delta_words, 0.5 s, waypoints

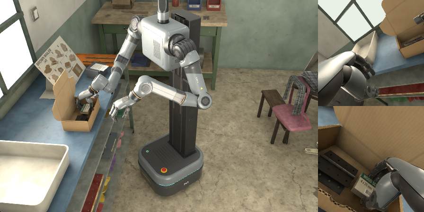R -482 1102 1425, -7 100 0, -99 -7 8, 45, tips 17 14 123, 26 76 125, 6 76 124, -15 76 121. L -228 965 1169, -20 98 -7, 93 21 31, 29, tips 16 -24 124, 26 -69 124, 6 -70 124, -15 -70 121. Base. Camera 1981, -1 61 79, 100 2 0

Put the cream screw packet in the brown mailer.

R down 15 away 1 tipaway 0 close 15t501513499i500493499m500496499r500498500 L right 0 open 1t499500500i500500500m500500500r500500500 B500500500
